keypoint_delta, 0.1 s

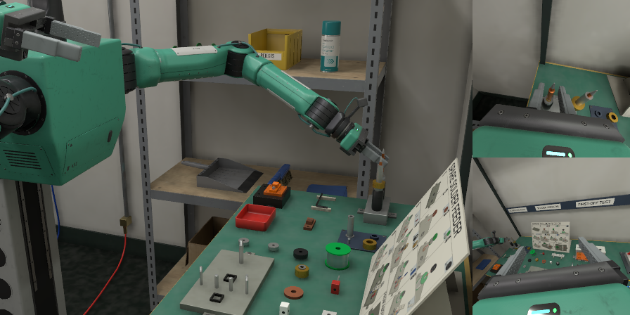R -220 92 767, 96 28 3, 2 3 -100, 110. L 397 476 1353, 78 57 -27, -33 0 -95, 29. Base. Camera 622, 0 33 95, 100 0 0

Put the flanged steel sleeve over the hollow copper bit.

R500500500500500500500500500 L480494504494500484506500518 B500500500
